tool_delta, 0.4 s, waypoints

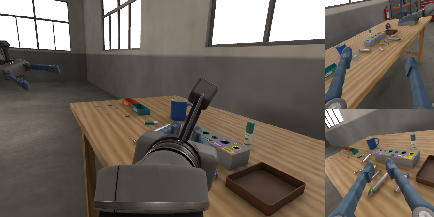R 52 140 360, 22 12 97, 96 14 -24, 26. L -446 84 724, 95 13 -30, -33 37 -87, 124. Camera 286, 1 25 97, 100 -5 0

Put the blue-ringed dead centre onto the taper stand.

R467541553443500530500 L500500500
